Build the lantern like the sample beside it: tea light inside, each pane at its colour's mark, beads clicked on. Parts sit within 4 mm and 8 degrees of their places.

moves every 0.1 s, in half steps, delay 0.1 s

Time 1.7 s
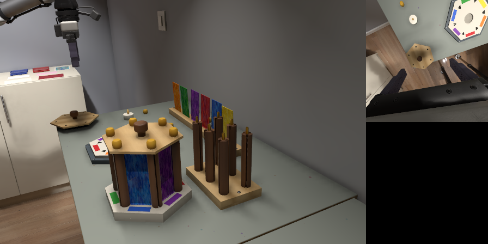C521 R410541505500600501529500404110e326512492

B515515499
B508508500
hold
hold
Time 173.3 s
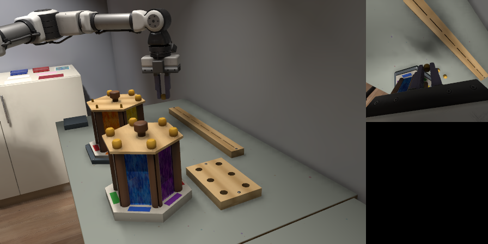C521 R479567487501600500598499482016e391509505

R458444422e484470499
R455456416
R452466412
R451472411
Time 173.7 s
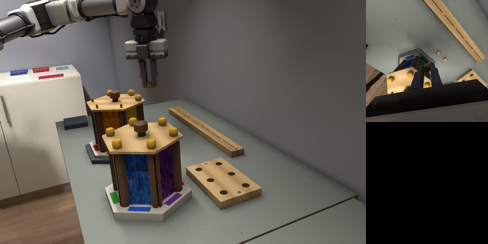C521 R471554471501600500598499482016e388503505

R450478408
R450490408
R452506412
R465526437
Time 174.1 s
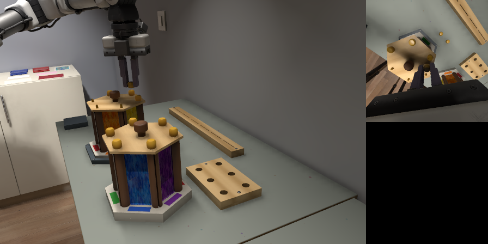C521 R460550452500600501598500482016e388498504

R481540464
R493530486
R499512494
hold
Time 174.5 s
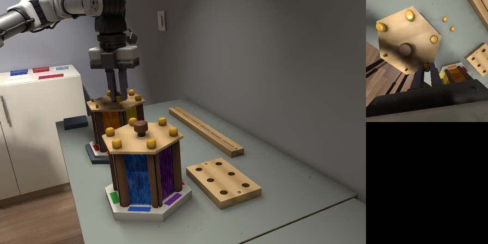C521 R455556443500600500598500482016e389500504

hold
R503504502
R505508503
R503510502
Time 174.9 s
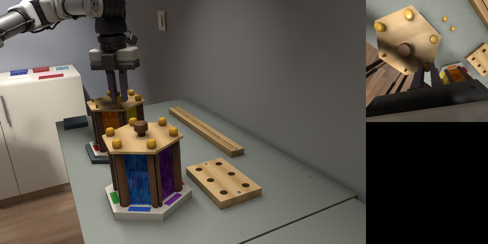C521 R456557443500600500598500482016e390500504

R500508500
R500508500
R500508500
hold
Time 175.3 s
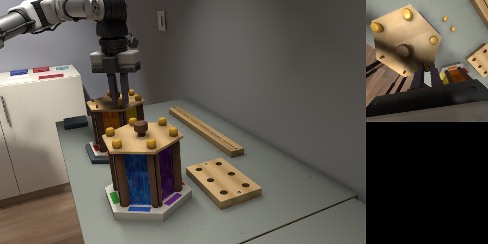C521 R456558443500600500598500482016e390501504

hold
hold
R500502500
R500506500
R500510500
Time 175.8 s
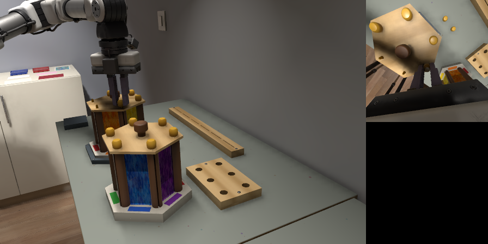C521 R456559443500600500598500482016e390501504

R500512500
R500514500
R500518500
R500522500
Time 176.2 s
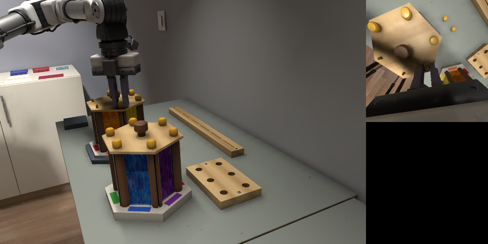C521 R456560443501600500598499482016e390501504

R499526502
R502500501
hold
R502502501500500500500
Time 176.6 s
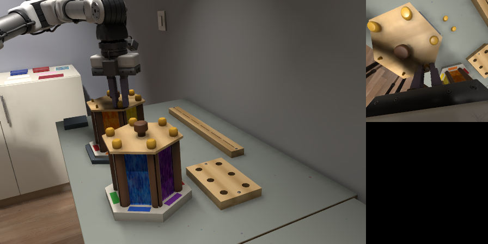C521 R456560443500600500598500482016e390502504

hold
hold
hold
R500500500500500500514
hold
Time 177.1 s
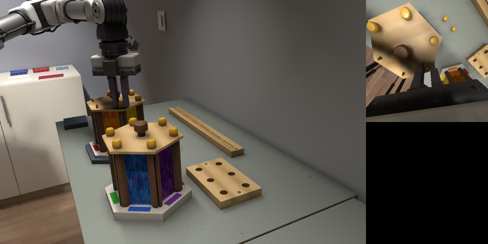C521 R456560443501600500598499482016e390502504

hold
hold
hold
hold
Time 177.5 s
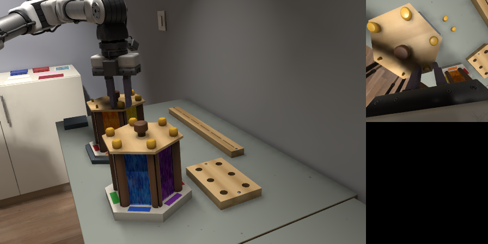C521 R456560443501600500598499482030e390502504

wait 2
R502480501
R509462504500500500503
R539460513
R571474522
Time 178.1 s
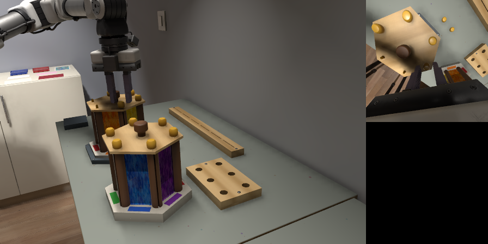C521 R457555444501600500598499482030e391499503

R593494529
R596512532502500501500
R587538531
R576562526
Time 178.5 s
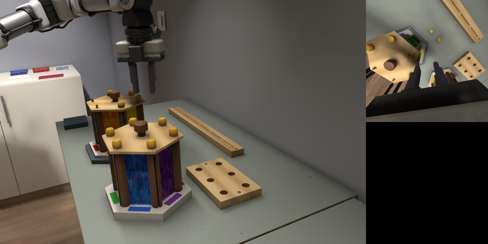C521 R473553449500600500598500482033e400500500

R559584519
R543596514
R525602509
R516602505
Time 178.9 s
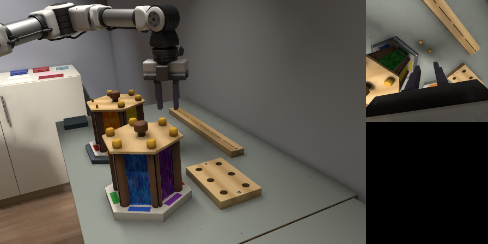C521 R487571454499600500598500482033e410511498

R506590502
R502570501
R500538500
hold
